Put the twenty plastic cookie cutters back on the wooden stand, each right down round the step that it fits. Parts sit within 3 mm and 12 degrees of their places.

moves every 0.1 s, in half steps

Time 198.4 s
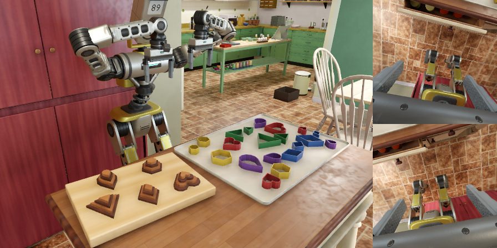C523 R474569547500600500424500434110e409528516 L518565590500600500424500435110e555529649

hold
B500500497
B500500489
B500500477
R498500499 B500500466
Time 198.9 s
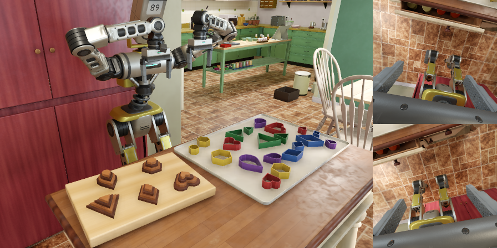C523 R470569545500600500422500438110e406528517 L517565587500600500421500438110e556529646

B500500455
L498500499 B500500446
B500500438
R498500499 L499500497 B500500431
B500500425
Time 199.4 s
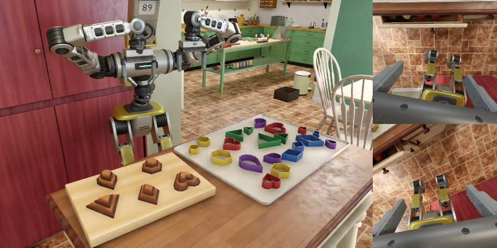C523 R451569541500600500410500457110e384528526 L506565571500600500410500457110e558529621

B500500422
B500500420
B500500420
B500500422
B500500425
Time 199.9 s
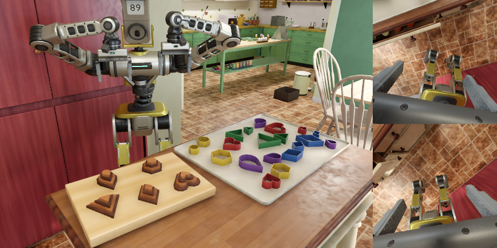C523 R429569541500600500402500482110e358528547 L489565555500600500402500483110e551529587

B500500430
B500500436
B500500444
B500500453
L502500501 B500500463
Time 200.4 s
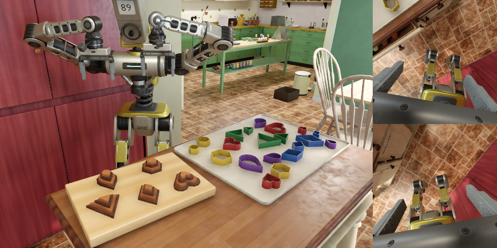C523 R409569546500600500400500506110e342528568 L471565546500600500400500506110e540529563

B500500474
R503500499 B500500486
L502500501 B503500495
B513500497
B528500495
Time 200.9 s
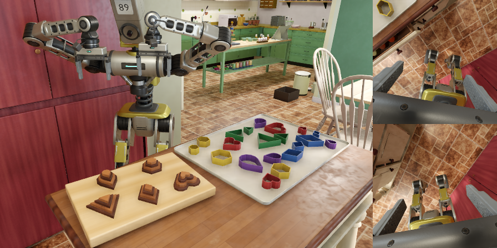C523 R406569545500600499401500510110e339528571 L468564542500600500401500511110e537529556

B543500492
B553499490
B558499489
B557499489
B550500491
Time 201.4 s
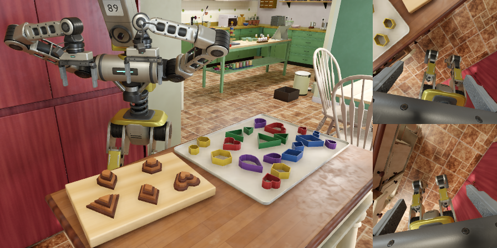C523 R399569517500600500401500514110e334528548 L461565512500600500401500514110e531529526

B539500493
B525500495
hold
hold
hold
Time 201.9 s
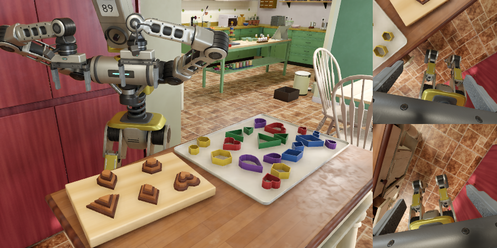C523 R397569509500600500401500515110e332528538 L459565503500600500401500515110e528529513

hold
hold
hold
hold
L507508499500498500460
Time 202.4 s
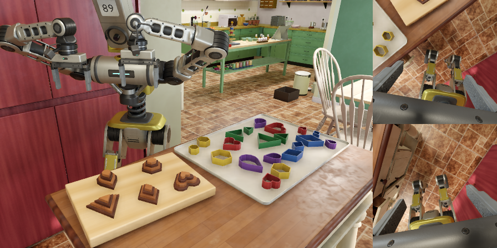C523 R397569509500600500401500515110e332528538 L459565504500600500401500515110e528529514

L519520498503494499460
L536538495504488500460
L553554492504482500478
L567570490507476499500
L576578490509474500500
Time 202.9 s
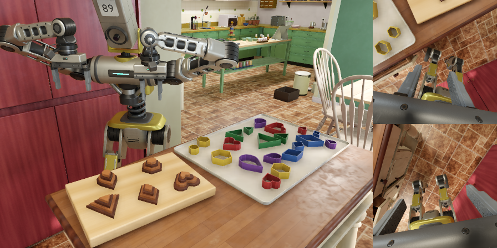C523 R397569509500600500401500515110e332528538 L472578502500600505400500500048e538538517

L580582492509472500500
L580584492507472499500
L578584491506472501500
L577582488508472502500
L579582489508474502500
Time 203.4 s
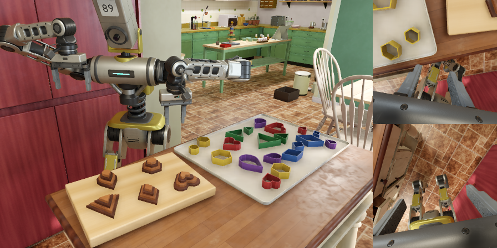C523 R397569509500600500401500515110e332528538 L493601499496599512403500474048e554555530

L576582490506474501500
L566576492506478501500
L553566492504482500500
L536548495502488501500
L519530498502492501500
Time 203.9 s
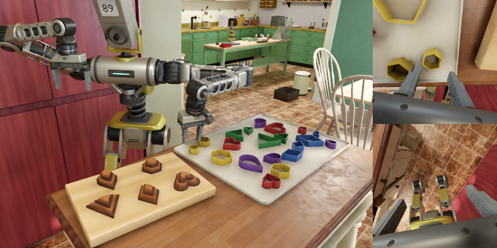C523 R397569509500600500401500515110e332528538 L507618498493599516409500459048e559564542

L507514499
hold
L500500500
hold
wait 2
L504504497
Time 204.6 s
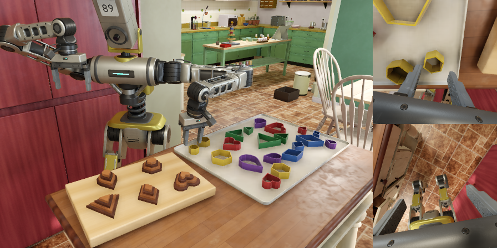C523 R397569509500600500401500515110e332528538 L508619497493598516409500458048e560564543

L506508496498500499500
L508510497
L507512499
L504522497
L501532498
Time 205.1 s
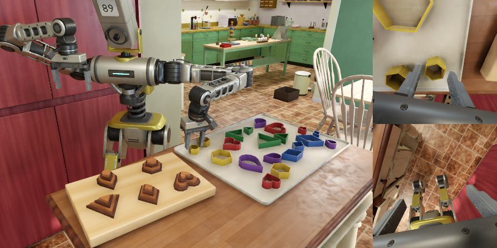C523 R397569509500600500401500515110e332528538 L509623497493599515409500458048e560565543

L500530500
L500520500
L500508500
L500502500
hold
L500500500500500500484
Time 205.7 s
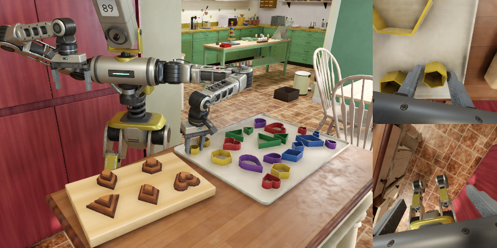C523 R397569509500600500401500515110e332528538 L509627497493599515409500458048e560565543

hold
hold
hold
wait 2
L500492500
L498480499
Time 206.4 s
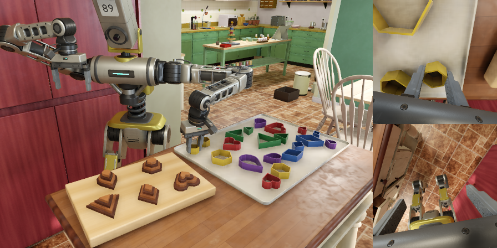C523 R397569509500600500401500515110e332528538 L509626497493599515409500458035e560565543

L495462496500498500500
L488446488500494500500
L470440465500484500500e483476461
L449444444500474500500e473462436
L435452428500464500500
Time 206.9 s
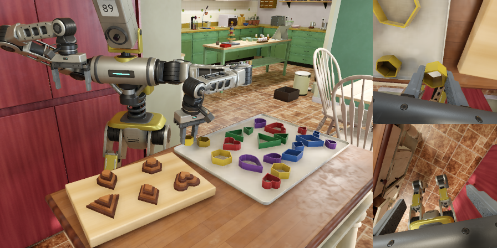C523 R397569509500600500401500515110e332528538 L501612488491599514416500445035e557560535

L427464422500460500500
L424472419499460502500
L425476417499462502500
L426482420499462502500
L430488424500464500500e434474439
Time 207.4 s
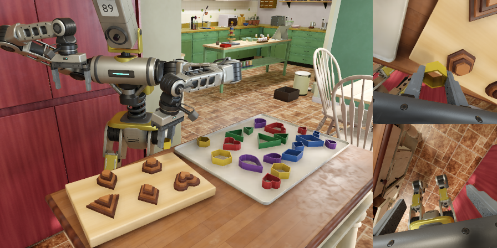C523 R397569509500600499401500515110e332528538 L483605469486598511438500421035e542552514

L442498436500468500500e443482452
L456506450497476501500
L473516469497484501500
L487516485
L496510494500498500500
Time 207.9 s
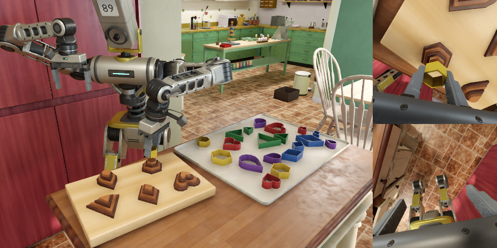C523 R397569509500600500401500515110e332528538 L473608457484598508455500411035e531551505

hold
L500500500
L499500502500500500500
hold
L502502501
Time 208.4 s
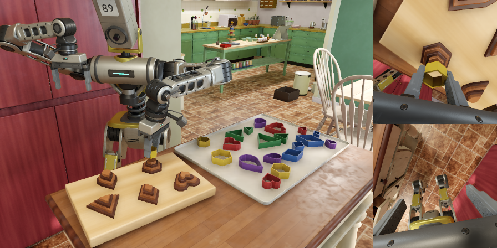C523 R397569509500600500401500515110e332528538 L473608457484598508455500411035e531551505

L503512499
L502522501
L502522501499498497500
L500516500
L500512500500500500500
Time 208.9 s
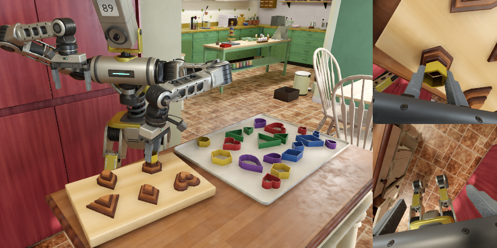C523 R397569509500600500401500515110e332528538 L473612457485599507456500410035e531552505

L500512500
L501510498
L500506500500500500510
L500502500500500500506
hold
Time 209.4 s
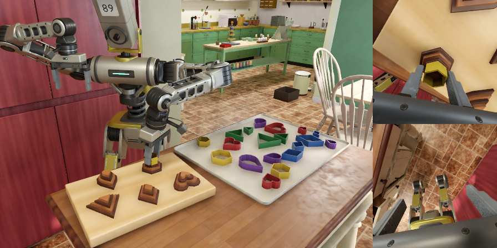C523 R397569509500600500401500515110e332528538 L473614457485599508455500410041e531553505

hold
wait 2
L500490500
L500476500
L500454500
L507440503
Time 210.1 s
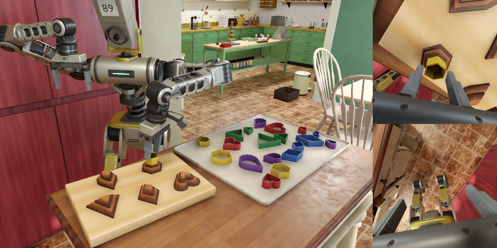C523 R397569509500600500401500515110e332528538 L473607457485599507455500410041e531552505

L544448515498500495500e525476526
L586470524495500491504e552486548
L610492531494500488500
L613504533495500487500
L613508533494500486500
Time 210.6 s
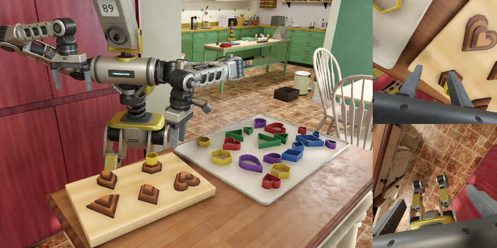C523 R397569509500600500401500515110e332528538 L494602463493600504456500410045e544550517

L612510534493500488500
L614510535494500488500
L615510533495500487500
L613508533494500486500
L611508532494500486500
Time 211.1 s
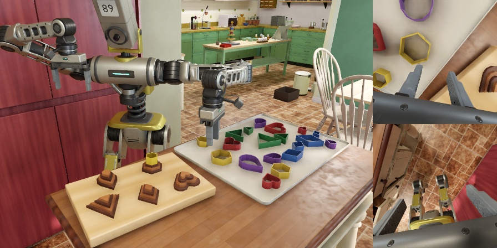C523 R397569509500600500401500515110e332528538 L528605473505600497455499410045e557559536

L613510533495500487500
L613510533495500487500
L613510533494500486500
L613508533494500486500
L613508533495498487500e505536558
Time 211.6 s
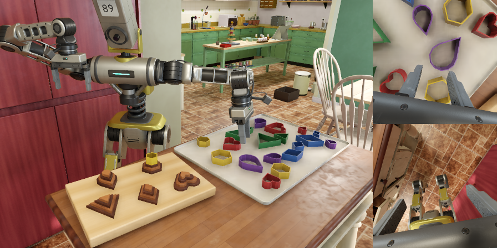C523 R397569509500600500401500515110e332528538 L558607482517598491455500410045e562568554

L613510533495498487500e503534553
L611510532493500488500e501530549
L613510533493500488500e499526544
L613510533494500486500e497524539
L613508533494500486500e497520530
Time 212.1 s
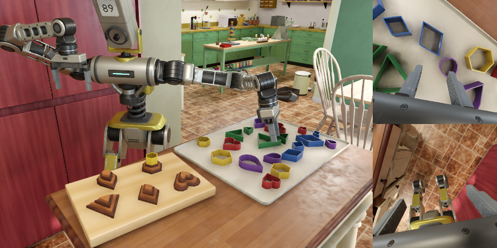C523 R397569509500600500401500515110e332528538 L588610491528595486456500410045e562576567

L611508532494500486500
L611508532494500486500
L613508533494500486500
L613508533493500488500
L611510532493500488500e501502498
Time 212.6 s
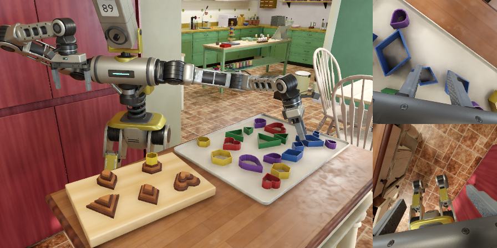C523 R397569509500600500401500515110e332528538 L618612500539590481456500410045e562578572

L612508530494500486500e501502489
L612508530494500486500e502496481
L609510528494500486500e504488473
L593512523494500488500e503486466
L574514516495498491500
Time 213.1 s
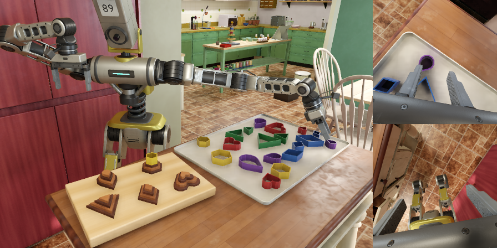C523 R397569509500600500401500515110e332528538 L645616508548585477456500410045e562576566

L548514510496498494500
L527512504
L512506499497500496500
L504500497
hold
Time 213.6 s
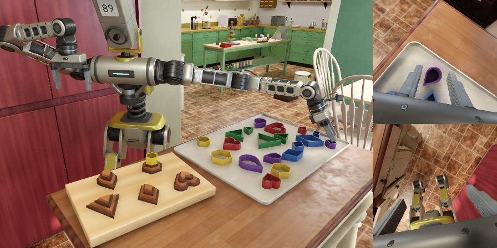C523 R397569509500600500401500515110e332528538 L651618509550583475456500410045e562574562

hold
L499508497
L502518496
L501530498
L501534498
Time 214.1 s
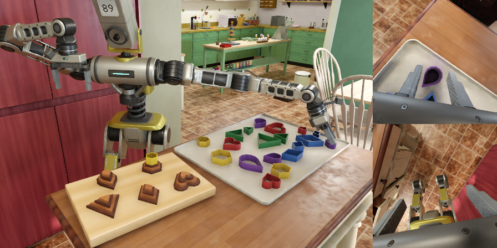C523 R397569509500600500401500515110e332528538 L651622509551583475456500410045e562575562

L500530500
L500520500
hold
hold
hold
L500500500502502501484
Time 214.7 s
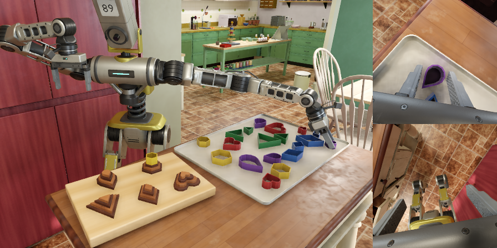C523 R397569509500600500401500515110e332528538 L651626509551583475456500410045e562575561

hold
L498500499500500500500
hold
hold
L502500501500500500496
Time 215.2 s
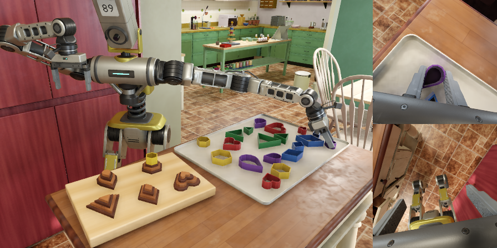C523 R397569509500600500401500515110e332528538 L651626509550583475456500410033e562575561

hold
hold
hold
L499488497
L499472497
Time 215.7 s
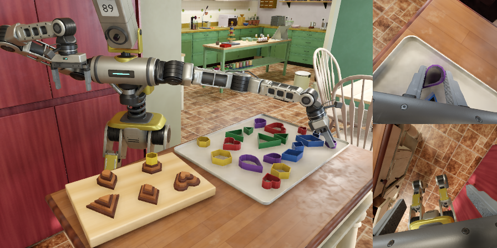C523 R397569509500600500401500515110e332528538 L651624509550583475456500410032e562575561

L496448498500502500500
L487432496500506500500
L456436485500518500500
L425450475500532500500
L408468473500538500500e492534558
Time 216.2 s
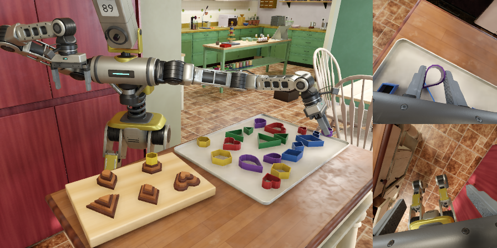C523 R397569509500600500401500515110e332528538 L640609505546583467442500419032e562576569

L403484471500540500500e490534548
L403494466499542502500e490526539
L401496465501542503500e490522531
L402496468501542503500
L402496468499542502500
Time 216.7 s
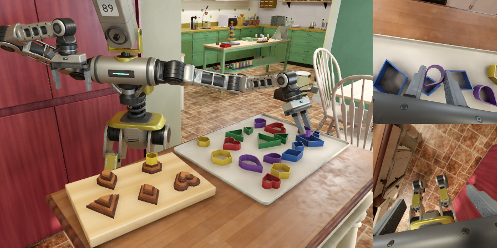C523 R397569509500600500401500515110e332528538 L614607497531583453416500445032e559583579

L403496466499542502500
L403496466500542500500
L403498466502540501500e496510503
L402496468501540503500e498508499
L402494468499540502500e501504494
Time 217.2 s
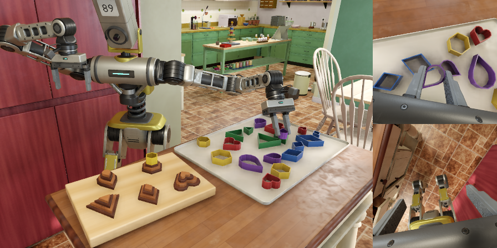C523 R397569509500600500401500515110e332528538 L589605488512583445402500479032e558585582

L404494469500542500500e502500492
L405494467500542500500e504496487
L405494467499540502500e505496480
L406494470501540503500
L406492470500540500500
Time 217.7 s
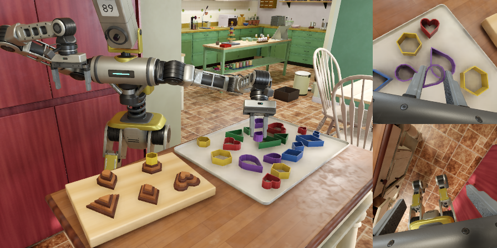C523 R397569509500600500401500515110e332528538 L563603480491583445401500516032e559584578

L406494470500540500500
L405494467500540500500
L405492467499540502500e508480460
L406492470499540502500e507478450
L406492470500540500500e507472450
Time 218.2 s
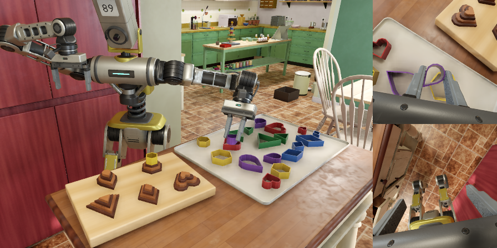C523 R397569509500600500401500515110e332528538 L538602472472583452414500551032e562578568

L406494470500540500500e505464444
L406494470500540500500
L407492468500540500500
L407492468500540500500
L407492468499540502500
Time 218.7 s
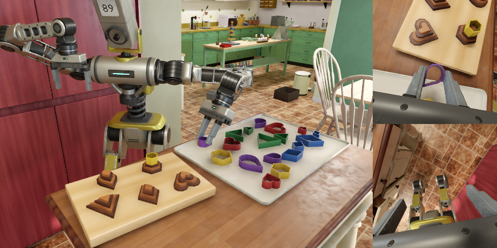C523 R397569509500600500401500515110e332528538 L515600464458583464436500577032e562567551

L404494469499540502500
L406492470500540500500
L406492470500540500500e463450420
L407492468499538502500
L407492468499538502500
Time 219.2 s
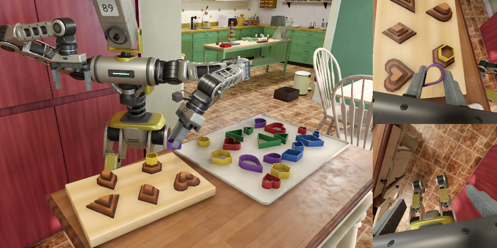C523 R397569509500600499401500515110e332528538 L488598455446583484471500596032e553554529

L406494470500540500500
L404492469500540500500
L404492469500540500500e420482421
L407494468500538500500e411486426
L407496468498538499500e403496429
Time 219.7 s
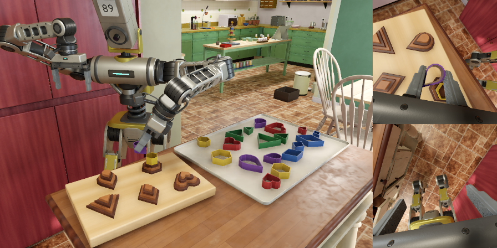C523 R397569509500600500401500515110e332528538 L462596446445583505508499600032e533549507

L407504468497540501500e396508434
L408512469499540502500e385516440
L417526473500534500500
L431536478500528500500
L456536485500516500500
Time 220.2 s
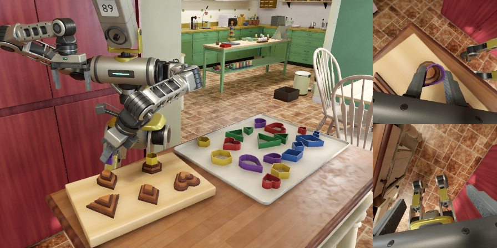C523 R397569509500600500401500515110e332528538 L441602440448583522539499592032e504554493

L479528492498506499500
L497516496497502501500
hold
hold
hold
L500514500500500496500
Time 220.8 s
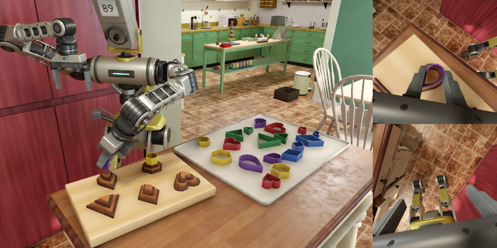C523 R397569509500600500401500515110e332528538 L440605439449583522540500592032e500557491

L503526499497500492500
L501528498
L503520499
L500514500
L500510500
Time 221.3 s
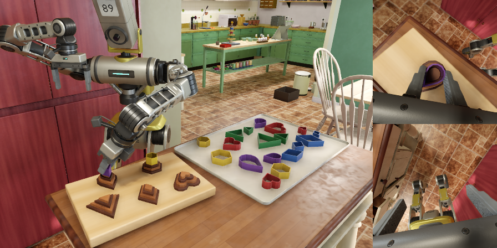C523 R397569509500600500401500515110e332528538 L440611439451585521540500592032e500559491

L500508500
L500506500500500500510
L500504500500500500507
hold
L500500500
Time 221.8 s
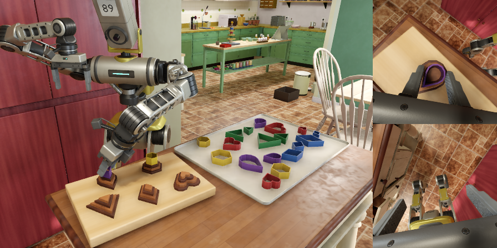C523 R397569509500600500401500515110e332528538 L440612439451585521540500591039e500560491

hold
hold
L500488500
L500474500
L504450500e499472502
L516436503501500498500e509460509
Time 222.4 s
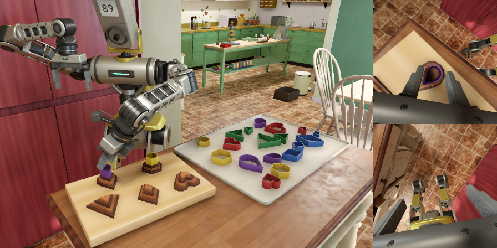C523 R397569509500600500401500515110e332528538 L441605439452585521540500592039e500557491

L551450514498496495500
L590478526495494491518
L611500532494492488500
L615510533497492488500e598484545
L613514533497492488500e587484549
